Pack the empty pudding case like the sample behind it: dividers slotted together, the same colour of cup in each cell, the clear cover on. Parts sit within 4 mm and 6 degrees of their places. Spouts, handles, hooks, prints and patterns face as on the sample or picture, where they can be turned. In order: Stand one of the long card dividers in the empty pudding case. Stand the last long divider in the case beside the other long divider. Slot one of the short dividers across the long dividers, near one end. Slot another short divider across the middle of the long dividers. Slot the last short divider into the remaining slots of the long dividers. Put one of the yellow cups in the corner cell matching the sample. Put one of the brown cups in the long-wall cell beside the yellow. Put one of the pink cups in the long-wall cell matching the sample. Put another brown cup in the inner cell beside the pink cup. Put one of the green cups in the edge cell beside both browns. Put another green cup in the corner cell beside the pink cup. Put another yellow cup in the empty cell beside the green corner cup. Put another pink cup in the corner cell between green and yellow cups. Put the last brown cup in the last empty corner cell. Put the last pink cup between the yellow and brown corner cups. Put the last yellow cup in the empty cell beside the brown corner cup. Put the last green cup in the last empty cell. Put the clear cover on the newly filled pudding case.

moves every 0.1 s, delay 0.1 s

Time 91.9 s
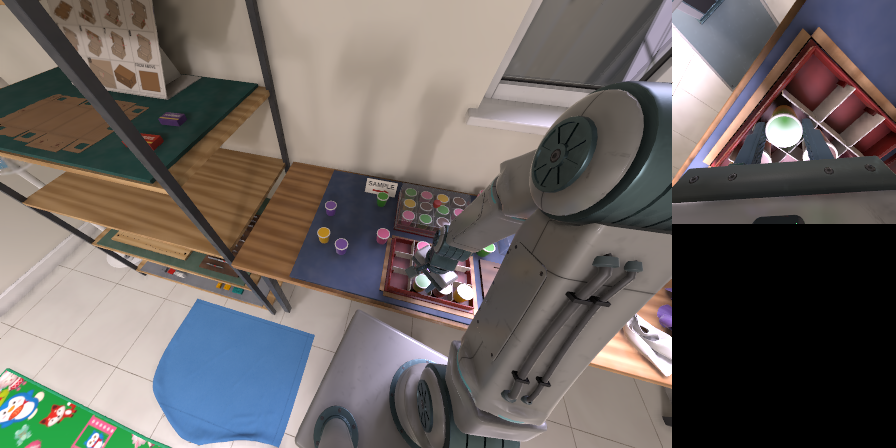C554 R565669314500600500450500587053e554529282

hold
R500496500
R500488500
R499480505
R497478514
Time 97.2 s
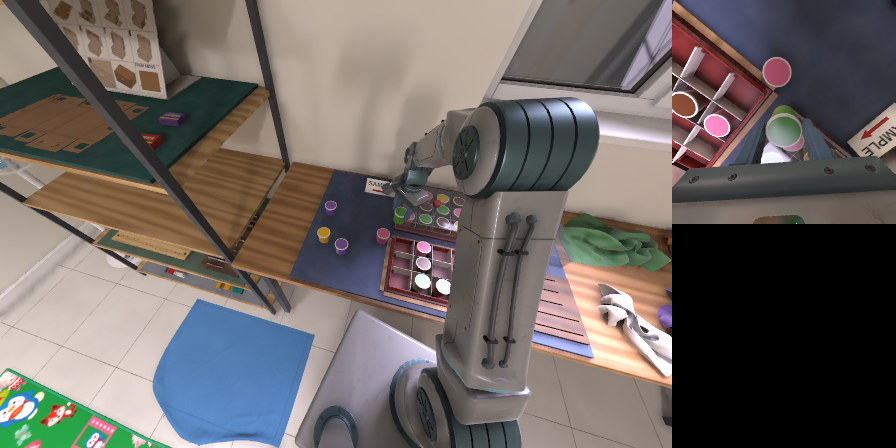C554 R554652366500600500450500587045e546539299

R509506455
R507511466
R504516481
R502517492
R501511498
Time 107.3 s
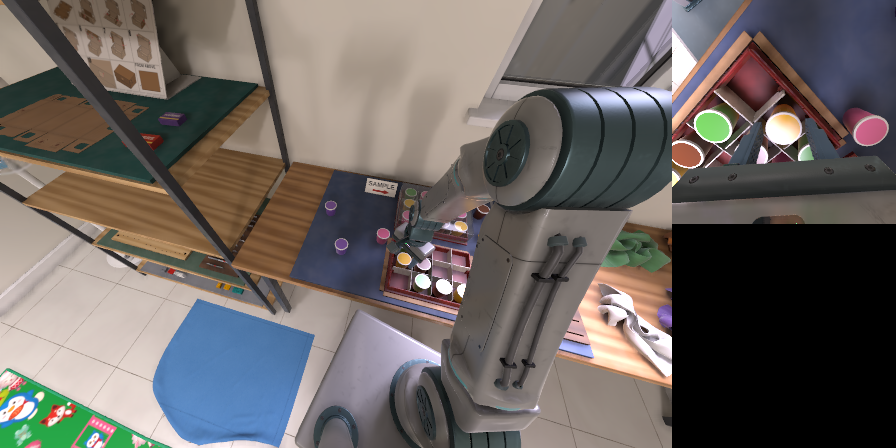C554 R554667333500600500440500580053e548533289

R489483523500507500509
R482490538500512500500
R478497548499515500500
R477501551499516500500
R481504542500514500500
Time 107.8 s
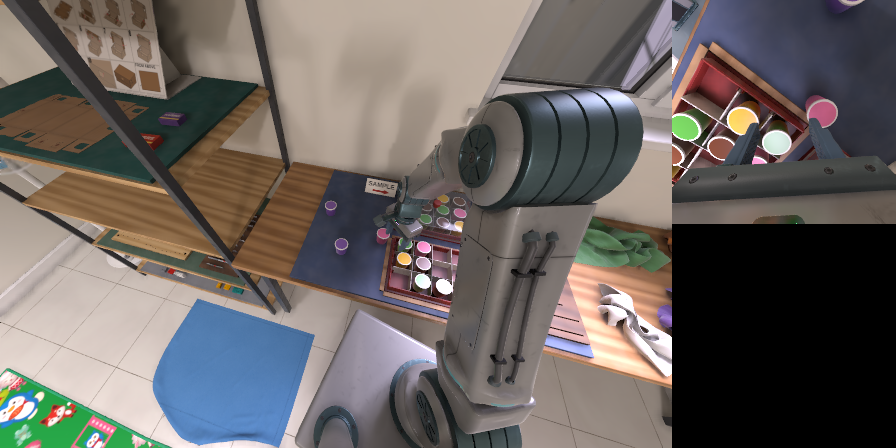C554 R546661349500600499455501589062e543534291

R487507529501509500500
R493507515501505500500
hold
R500501501
hold
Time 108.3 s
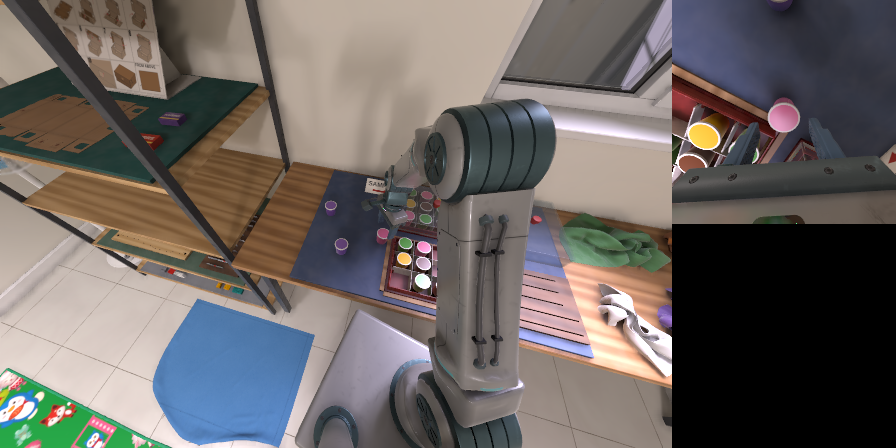C554 R542664360500600500466501594062e538540300

hold
R499507500
R497515499
R497520499
R498518499
R500511500
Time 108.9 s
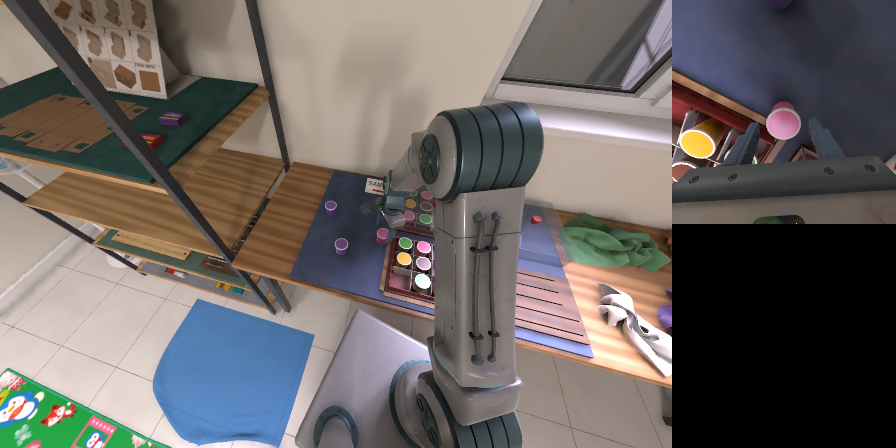C554 R541668359500600500466500594062e538542302

hold
hold
R500500500500500500481
hold
R500500500
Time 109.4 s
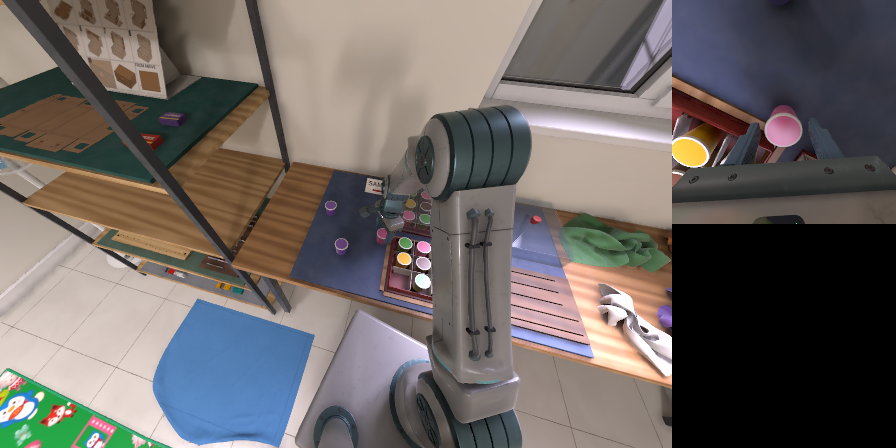C554 R541671360500600500466500594045e538544304

hold
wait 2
R500492500
R500483499
R500469498
R501461493500499500500
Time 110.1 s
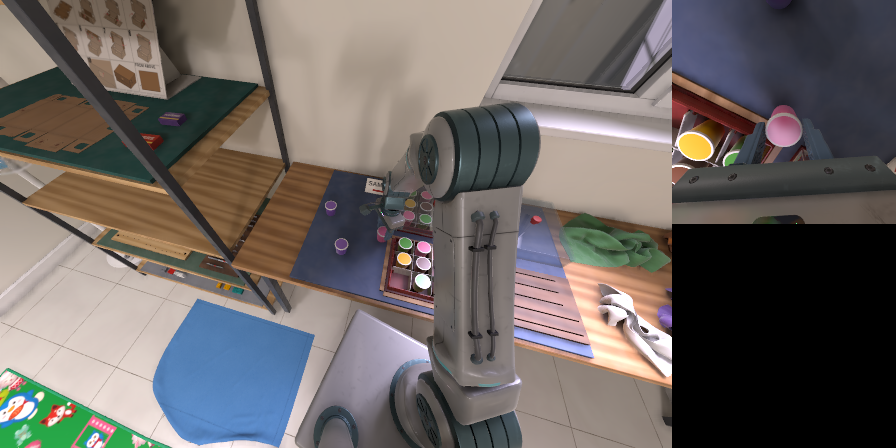C554 R541667359500600500466500594045e538542302

R504464482500498500500
R508476468500496500500
R511489455500495500500
R512496448500494500500
R512499444499493500500
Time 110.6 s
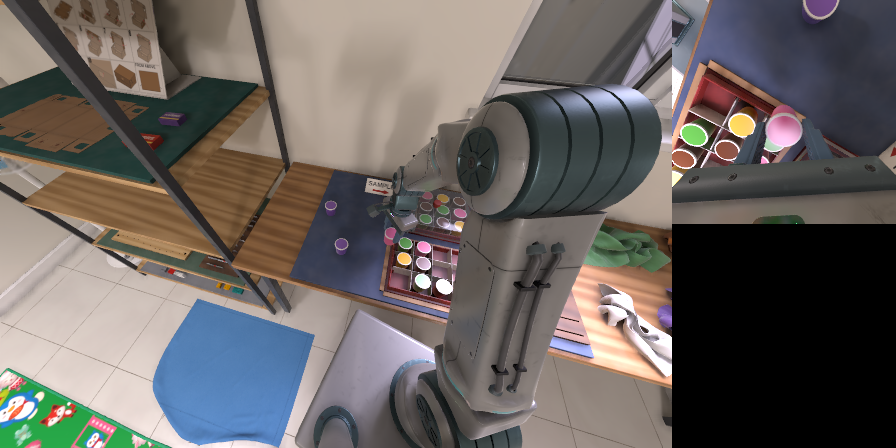C554 R544654345500600500461500592045e541532287

R512500445499493500500
R511502449499494500500
R510505455500495500500
R507509470500496500500
R504512484
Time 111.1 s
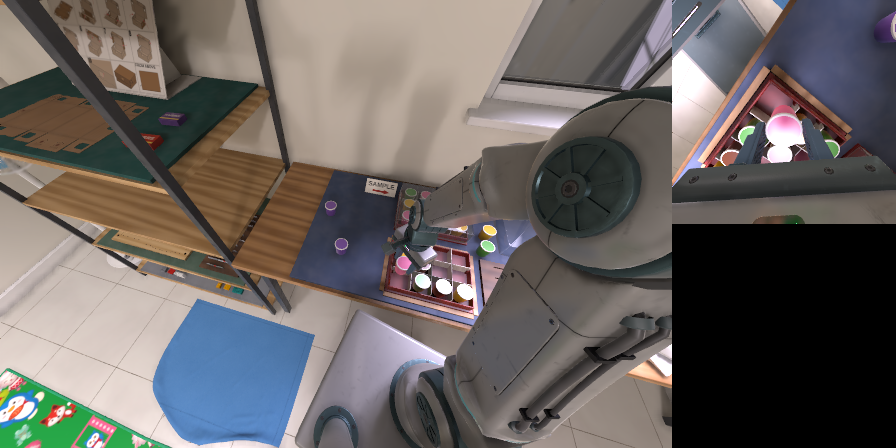C554 R549656321500600500451500587045e545525271

R501510495
hold
hold
hold
hold
hold
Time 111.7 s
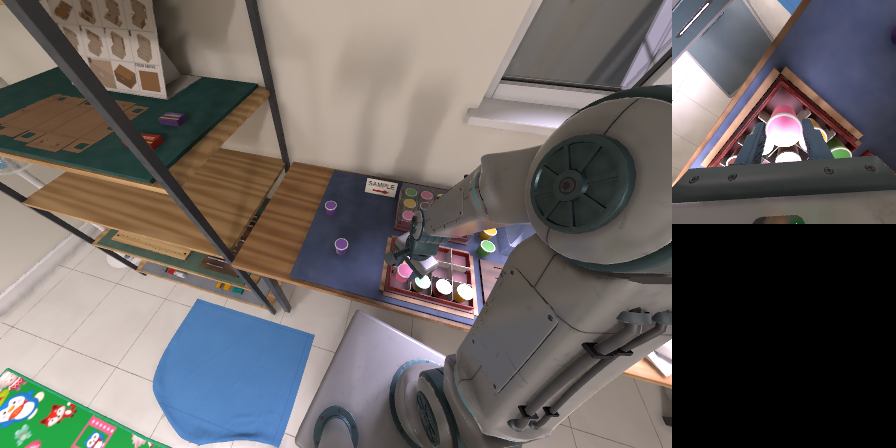C554 R550659318500600500450500587045e546525272

R500505500
R500512500
R500520500
R500523500
R500520500
R501513500
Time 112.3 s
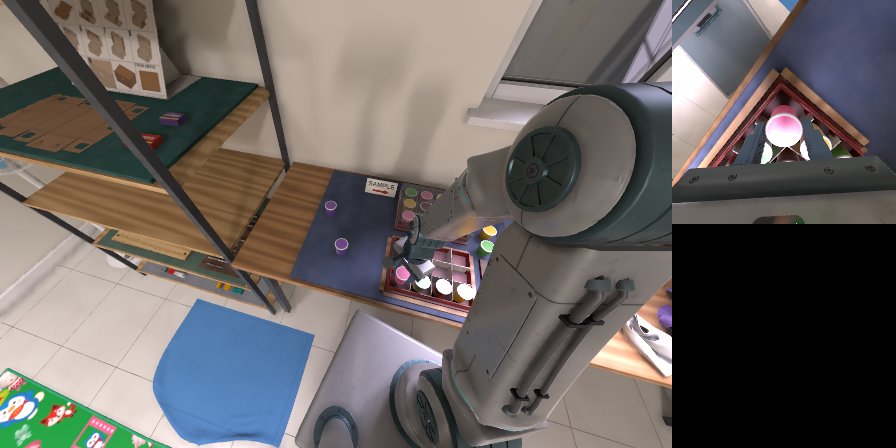C554 R550665318500600500450500587045e545528279

R500506500
R500502499
hold
hold
hold
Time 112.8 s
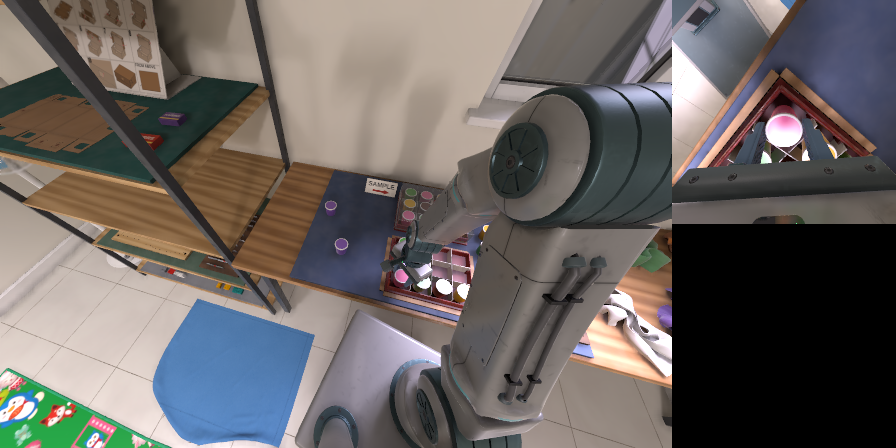C554 R550669318500600500450500587045e546530283

R500500500500500500508
hold
hold
hold
R500495500
R500487500
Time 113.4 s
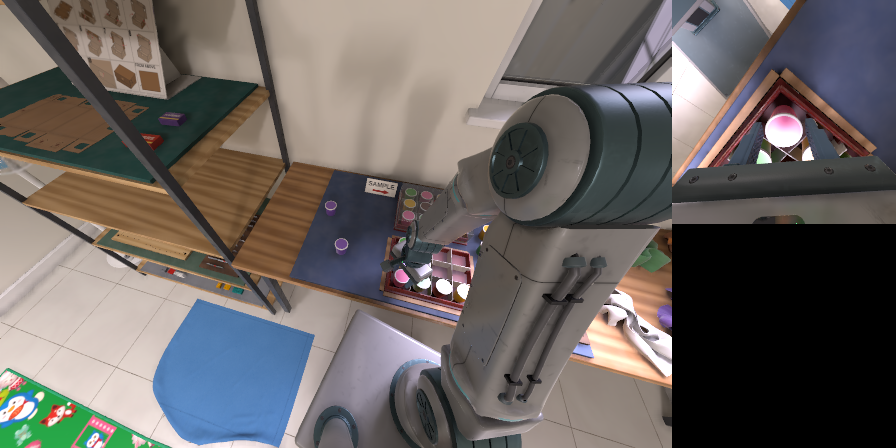C554 R550669318500600500450500587053e546530283

R504481503
R511479508
R524484518500500500509
R536491528
R545497534
